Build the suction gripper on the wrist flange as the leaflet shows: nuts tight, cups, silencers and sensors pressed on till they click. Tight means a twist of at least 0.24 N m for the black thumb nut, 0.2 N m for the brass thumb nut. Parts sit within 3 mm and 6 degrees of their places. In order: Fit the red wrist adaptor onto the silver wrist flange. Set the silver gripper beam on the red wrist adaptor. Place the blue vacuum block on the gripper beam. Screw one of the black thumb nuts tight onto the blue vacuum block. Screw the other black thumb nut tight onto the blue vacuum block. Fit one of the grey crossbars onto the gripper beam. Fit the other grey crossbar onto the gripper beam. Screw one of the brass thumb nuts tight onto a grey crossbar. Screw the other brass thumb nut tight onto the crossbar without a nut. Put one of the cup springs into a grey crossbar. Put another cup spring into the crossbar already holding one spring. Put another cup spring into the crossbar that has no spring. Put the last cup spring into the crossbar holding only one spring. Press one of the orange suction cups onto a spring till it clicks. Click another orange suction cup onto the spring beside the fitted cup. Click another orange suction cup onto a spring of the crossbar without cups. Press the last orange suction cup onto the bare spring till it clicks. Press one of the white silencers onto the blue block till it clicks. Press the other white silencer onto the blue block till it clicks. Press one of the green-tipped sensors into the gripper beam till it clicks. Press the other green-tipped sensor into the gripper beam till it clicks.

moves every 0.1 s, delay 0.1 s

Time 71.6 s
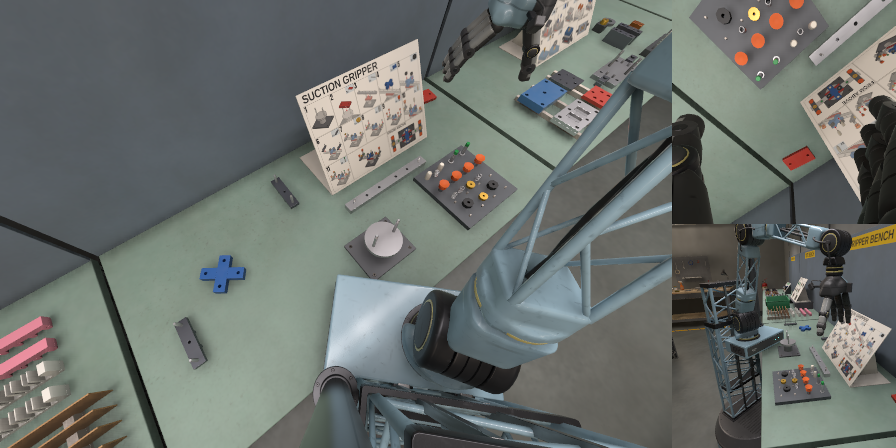C564 R591595402500600500401500513152t500408676i530590678m500590678r470590678e566502291 E508563

hold
R500497500
R500492500
R500487500
R500484500
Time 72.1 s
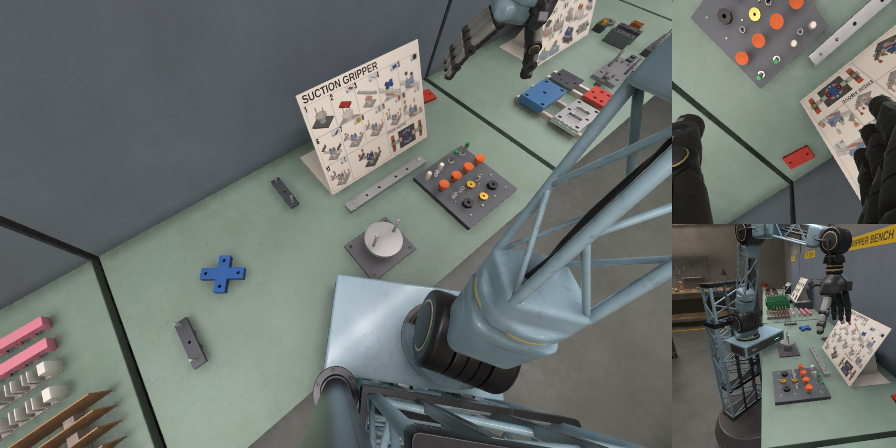C564 R591593402500600500401500513152t500408676i530590678m500590678r470590678e566502291 E508563

R500488500
R500494500
hold
hold
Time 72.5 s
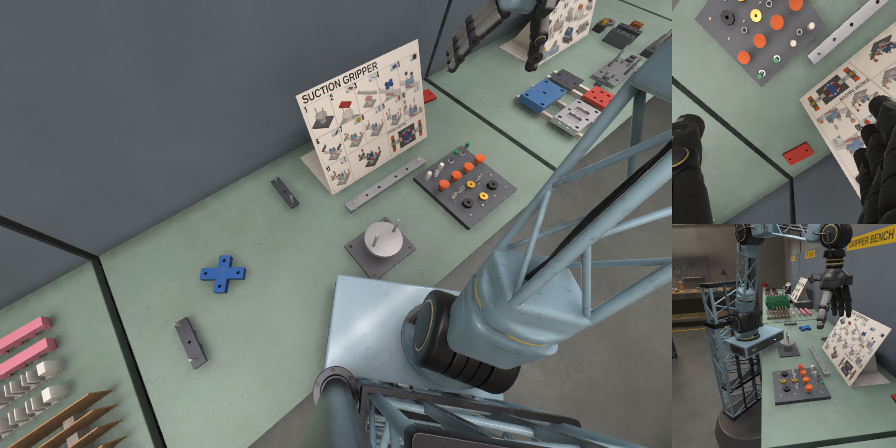C564 R591589402500600500401500513152t500408676i530590678m500590678r470590678e566501290 E508563

R499499497
R496495484
R492489469
R489484455
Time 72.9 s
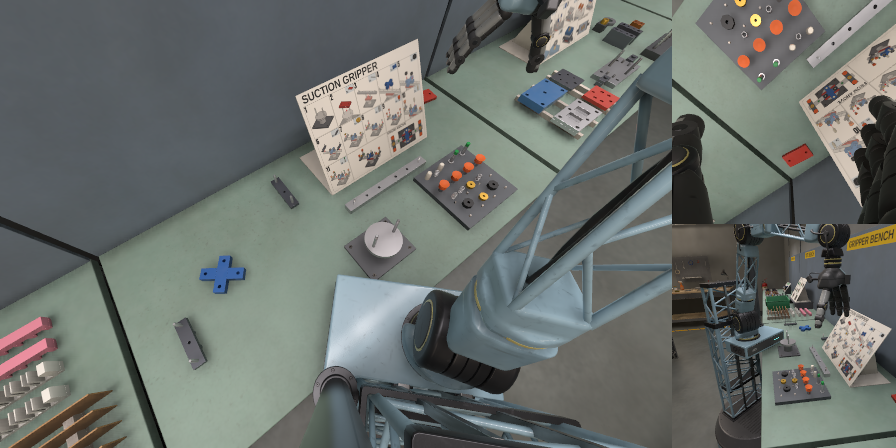C564 R590588397500600500401500513152t500408676i530590678m500590678r470590678e565500287 E508563

R487482449499500500500
R487482446
R487481447
R489484455
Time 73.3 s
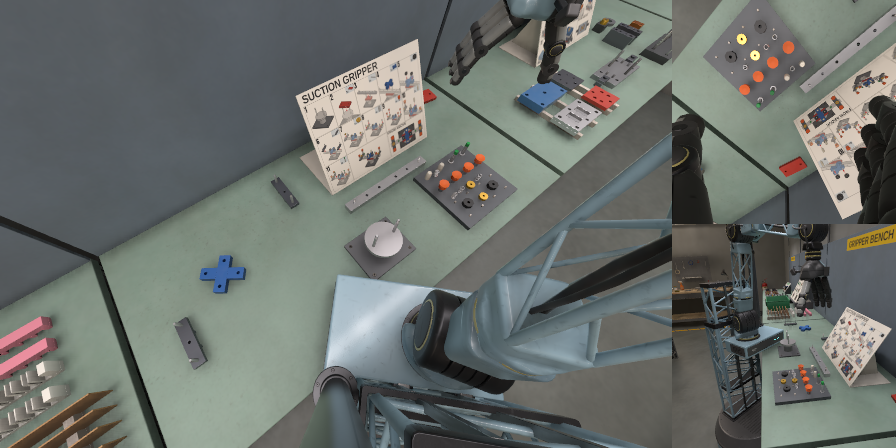C564 R585580377500600500401500513152t500408676i530590678m500590678r470590678e558496268 E508563

R492488466
R496494482
hold
hold
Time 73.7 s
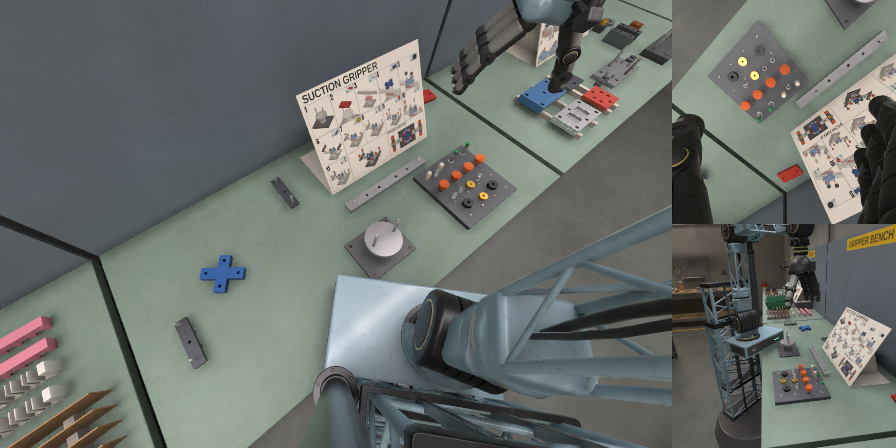C563 R582576365500600500401500513152t500408676i530590678m500590678r470590678e553495253 E508563

hold
hold
R500495500e500495500
R500487500e500486500
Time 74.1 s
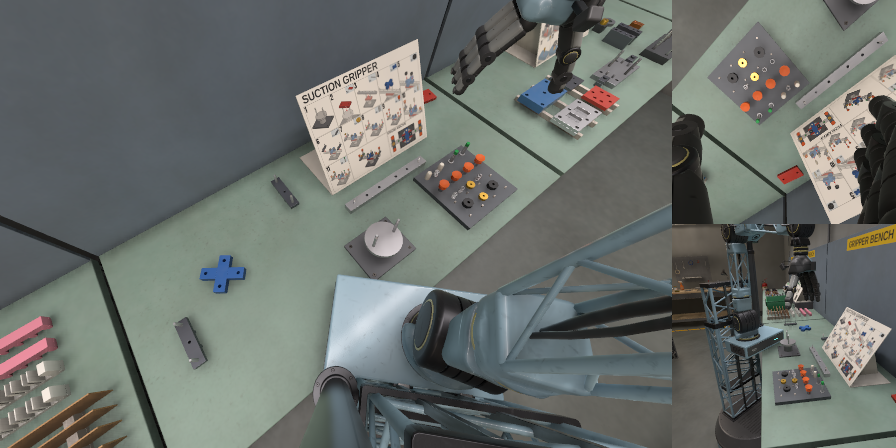C564 R582576365500600499401500513152t500408676i530590678m500590678r470590678e553495253 E508563

R500478500e500479500
R500475500e500477500
R500476500e500478500
R500480500e500478500
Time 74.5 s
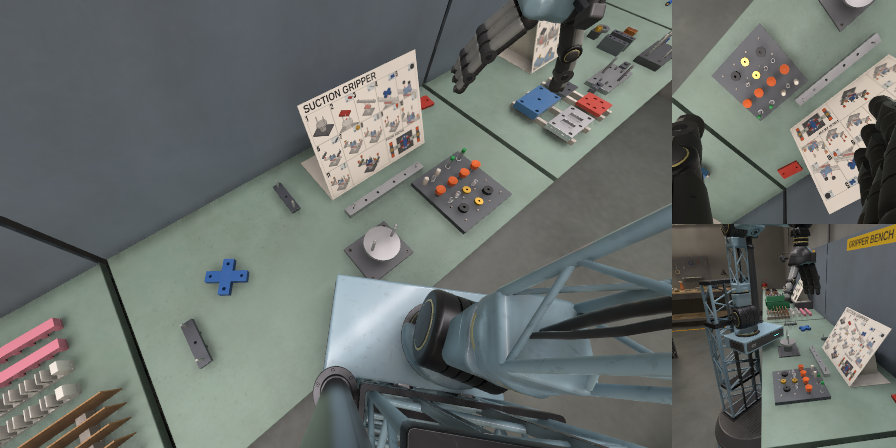C564 R582575365500600499401500513152t500408676i530590678m500590678r470590678e553496253 E508563

R500488500e500485500
hold
hold
hold
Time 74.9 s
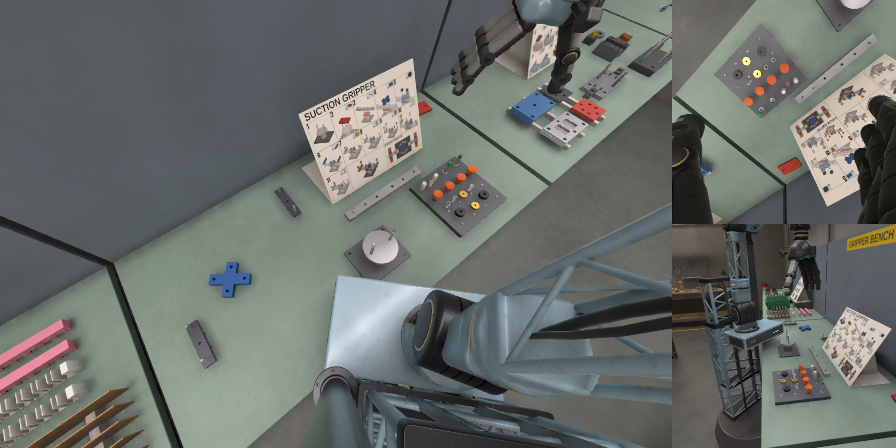C563 R582576365500600499401500513152t500408676i530590678m500590678r470590678e553495253 E508563

hold
hold
B500500502
B500500506
B500500512
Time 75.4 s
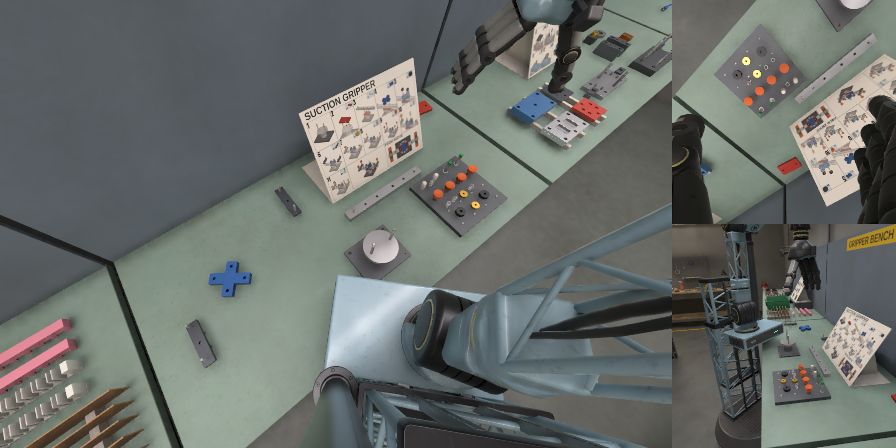C564 R582576365500600499401500513152t500408676i530590678m500590678r470590678e553495253 E508563

R500500500 B500500519
B500500525
B500500531
R499500500 B500500537
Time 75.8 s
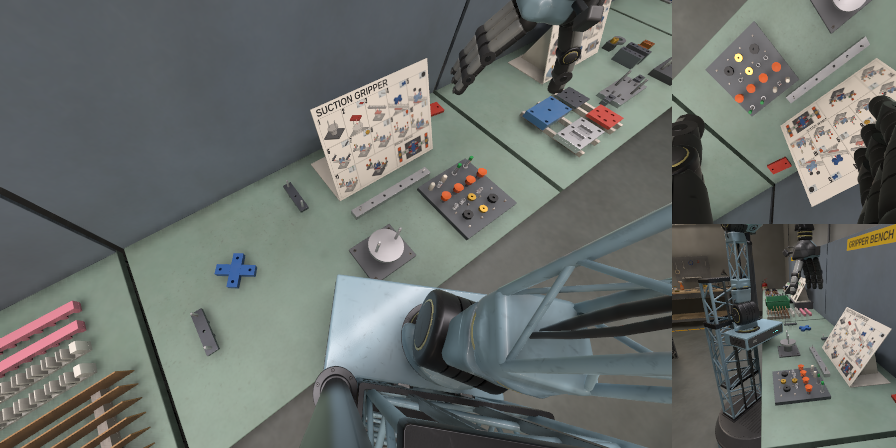C564 R582576365500600499401500513152t500408676i530590678m500590678r470590678e553495253 E508563

B500500543
B500500548
B500500553
B500500558
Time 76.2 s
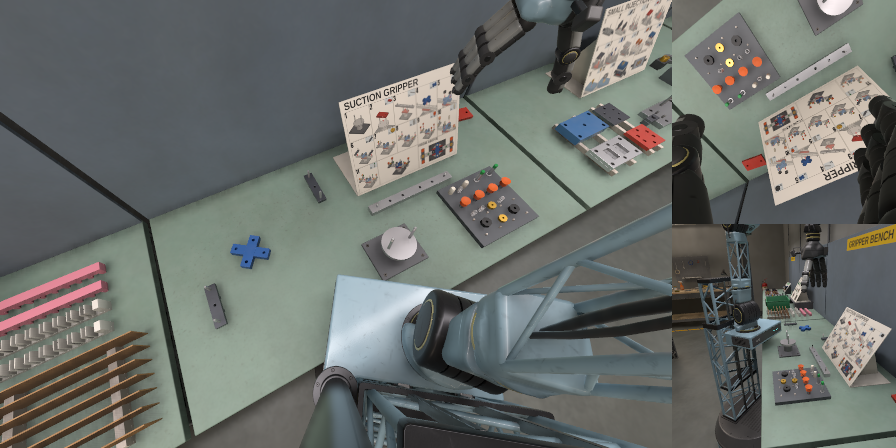C564 R581576365500600499401500513152t500408676i530590678m500590678r470590678e553495253 E508563

B500500563
B500500567
B500500570
R499500500 B500500573
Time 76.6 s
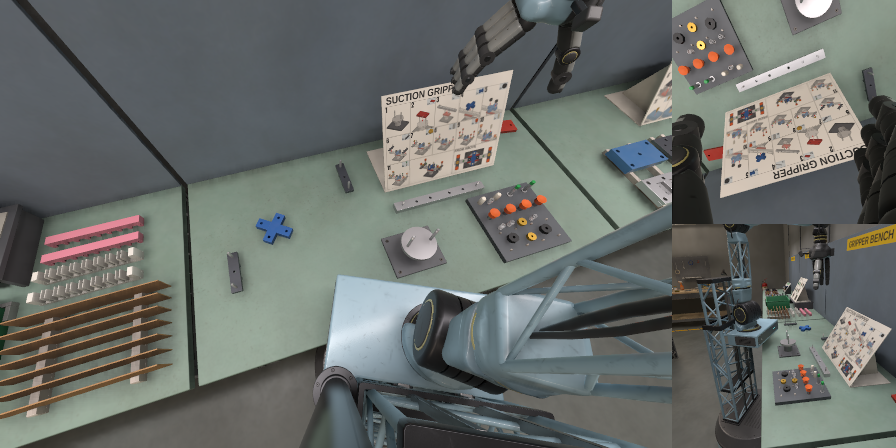C564 R581576365500600499401500513152t500408676i530590678m500590678r470590678e553495253 E508563

B500500577
B500500579
B500500581
B500500583
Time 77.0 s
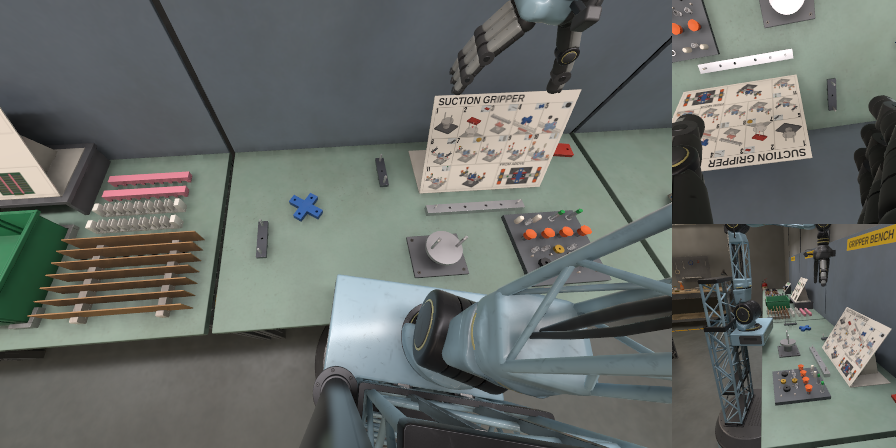C564 R581576365500600499401500513152t500408676i530590678m500590678r470590678e553495253 E508563

B500500584
B500500584
B500500584
B500500584
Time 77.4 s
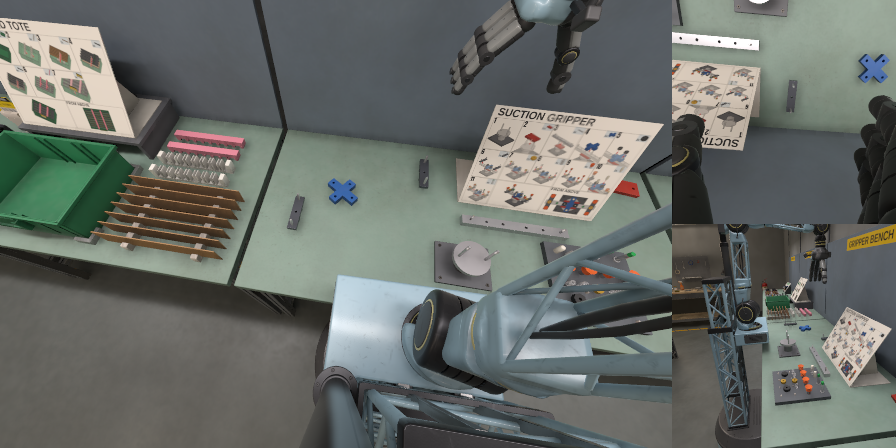C564 R581576365500600499401500513152t500408676i530590678m500590678r470590678e553495253 E508563

B500500583
B500500582
B500500580
B500500577
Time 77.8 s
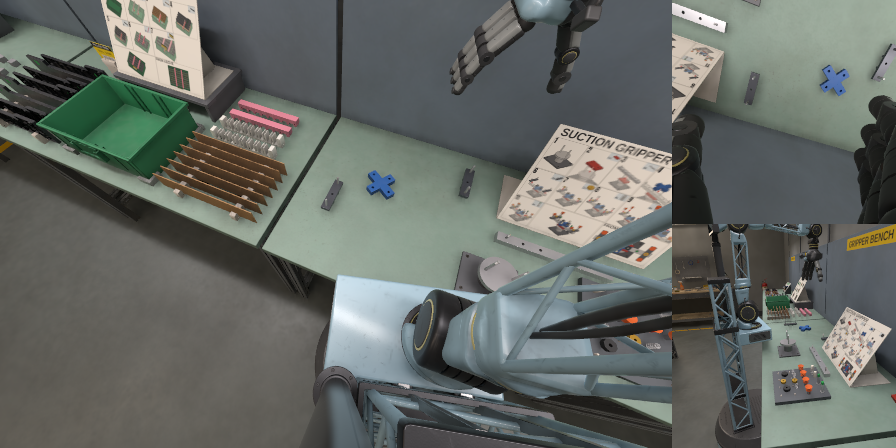C564 R581576365500600499401500513152t500408676i530590678m500590678r470590678e553495253 E508563

B500500574
B500500571
B500500568
B500500564
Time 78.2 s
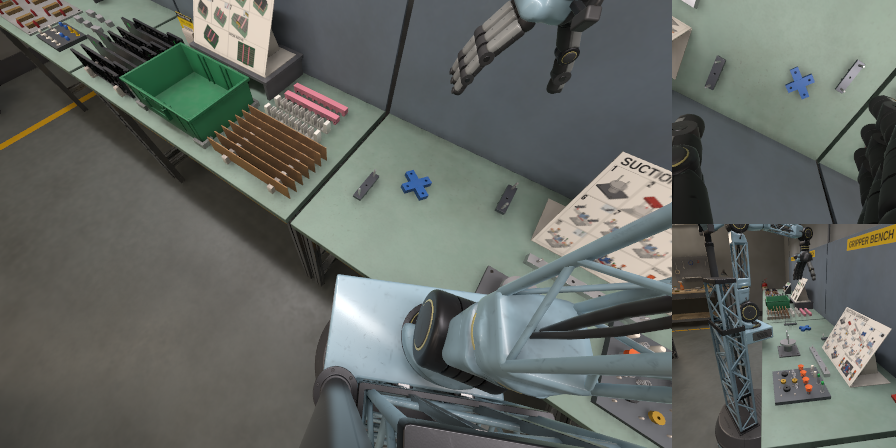C564 R581576365500600499401500513152t500408676i530590678m500590678r470590678e553495253 E508563

B500500560
R501500500 B500500555
B500500550
B500500544
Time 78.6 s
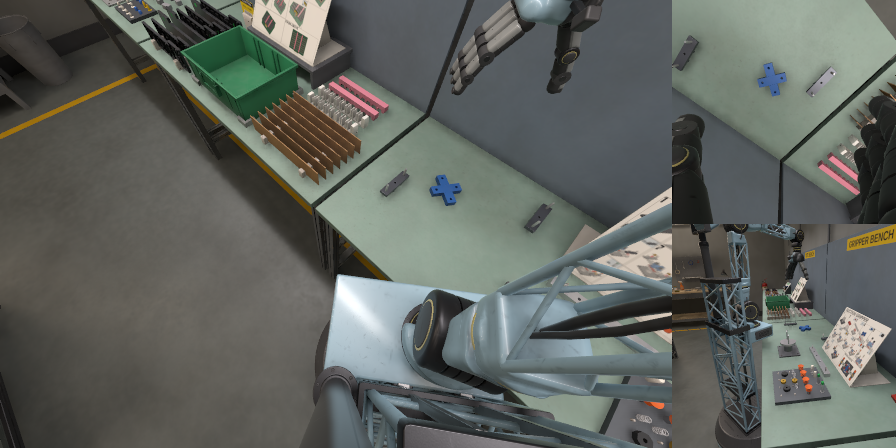C564 R581576365500600499401500513152t500408676i530590678m500590678r470590678e553495253 E508563

B500500538
B500500533
B500500527
R501500500 B500500521
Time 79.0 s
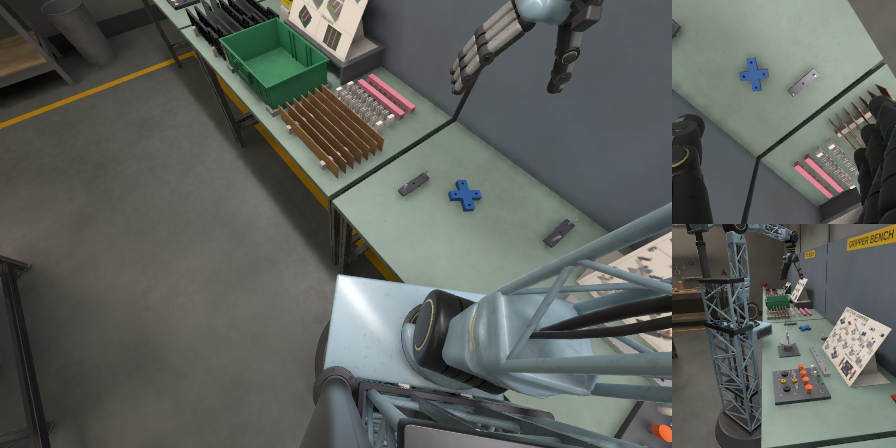C564 R581576365500600499401500513152t500408676i530590678m500590678r470590678e553495254 E508563

B500500514
B500500508
R501499499 B497500503
B488500501
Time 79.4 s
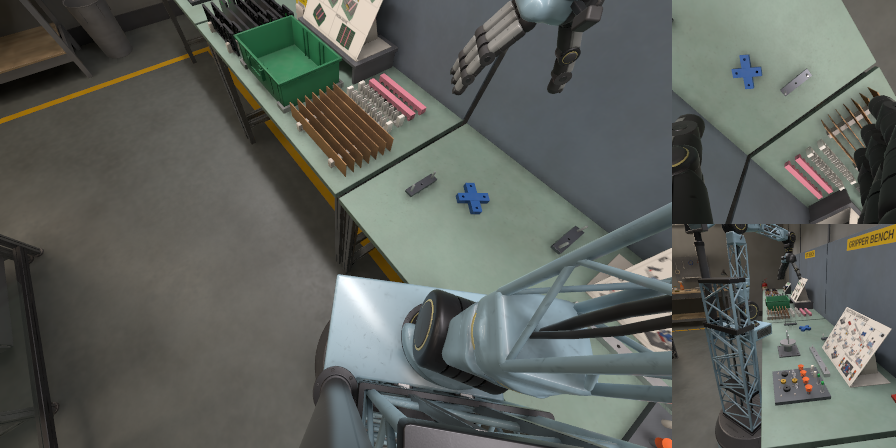C564 R582576365500600499401500513152t500408676i530590678m500590678r470590678e553495254 E508563

B475500500
B462500499
B450500500
B442500500
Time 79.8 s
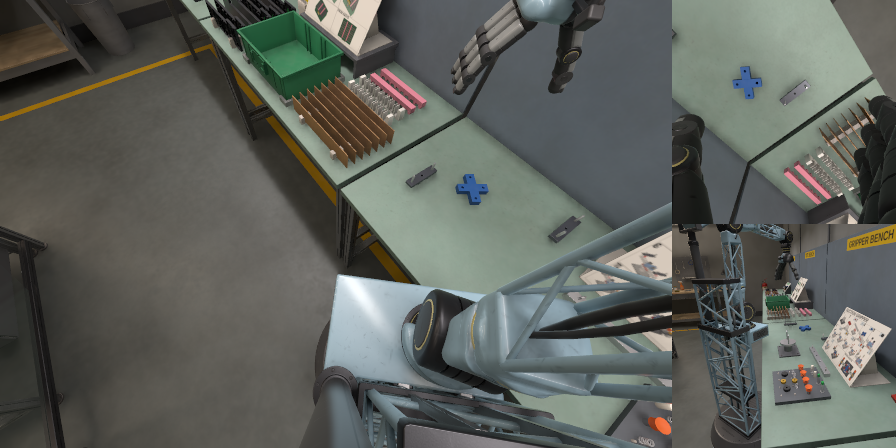C564 R582576365500600499401500513152t500408676i530590678m500590678r470590678e553495256 E508563

R500500499 B437500500
R500500500 B436500500
B439500501
B445500501
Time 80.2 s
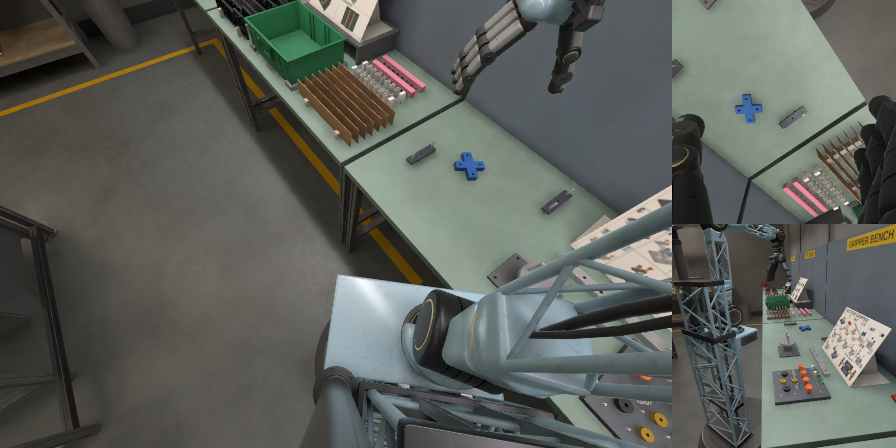C563 R582576365500600499401500513152t500408676i530590678m500590678r470590678e553495257 E508563

B454500500
B466500500
B480500500
B493500498
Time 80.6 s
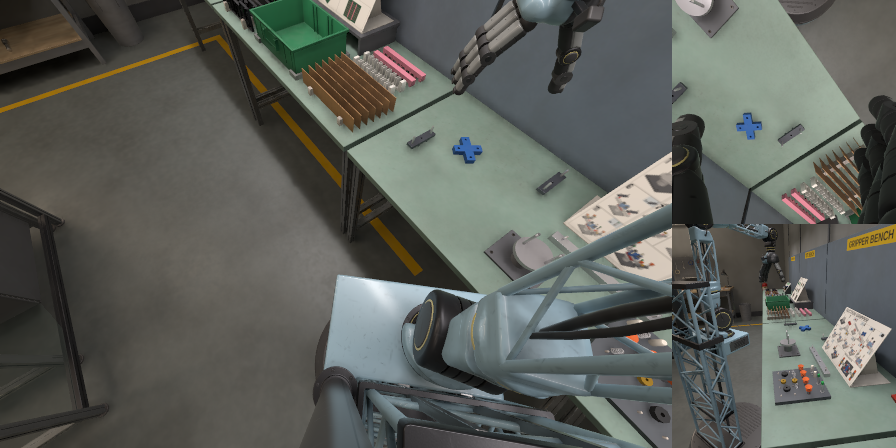C563 R582576365500600500401500513152t500408676i530590678m500590678r470590678e553495255 E508563

B499500492
B501500482
B500500470
R501500499 B501500459
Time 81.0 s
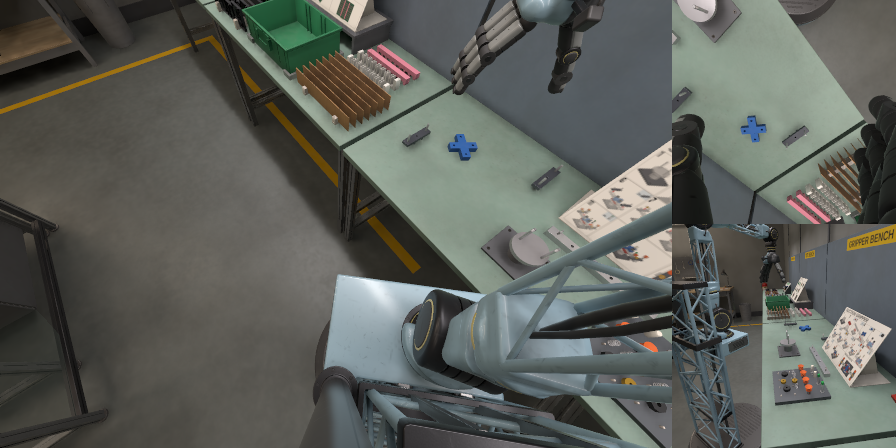C563 R582576365500600499401500513152t500408676i530590678m500590678r470590678e553495254 E508563

B501500450
R501500500 B501500442
B500500436
B500500430
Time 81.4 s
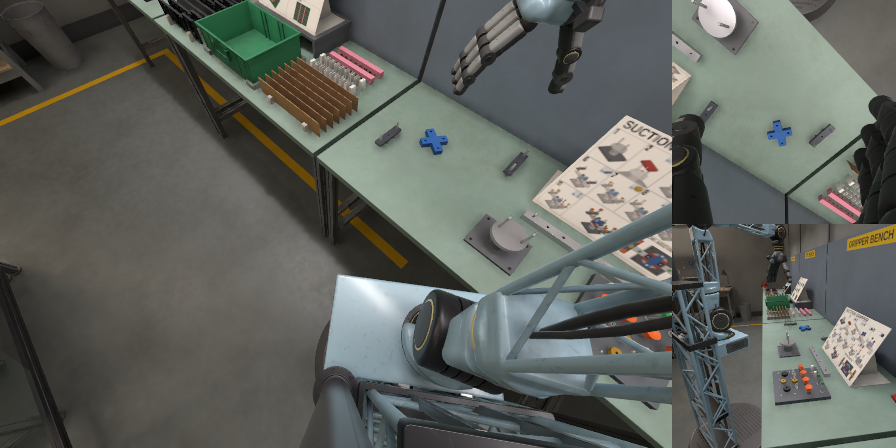C564 R582576365500600499401500513152t500408676i530590678m500590678r470590678e553495253 E508563

R501500500 B500500425
B500500422
B500500421
B500500422
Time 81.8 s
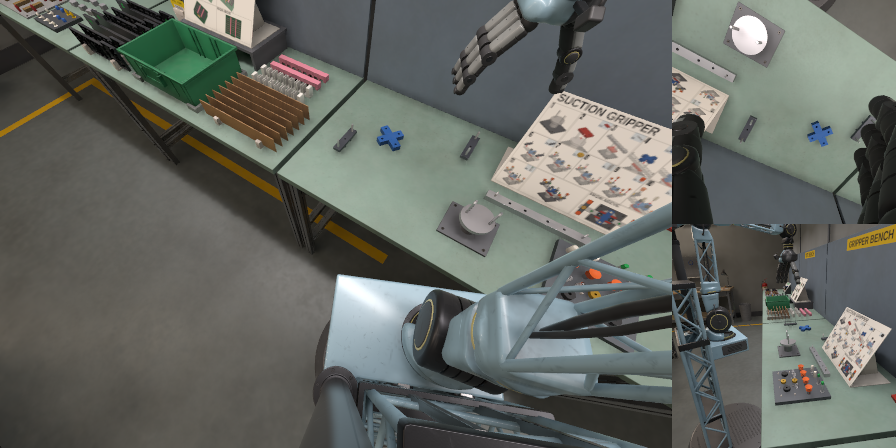C564 R582576365500600499401500513152t500408676i530590678m500590678r470590678e552495254 E508563

B500500424
B500500428
B500500433
B500500439
